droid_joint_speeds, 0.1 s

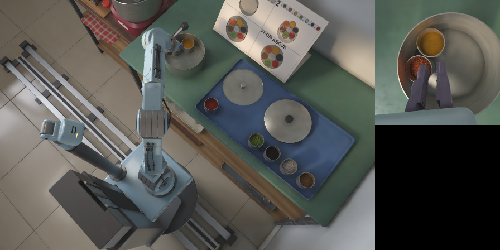R joints -3 13 41 90 -58 67 -143, 523 257 97, 60 -1 -80, 2 -100 3, 14. Torso joints 186. Base. Camera 54 -316 1166, 20 27 -94, 69 -73 -6

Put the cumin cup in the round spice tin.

[0.44, -0.41, -0.15, 0.34, 0.43, -0.20, -0.15, 0.76, 0.000, 0.000, 0.000, 0.00]
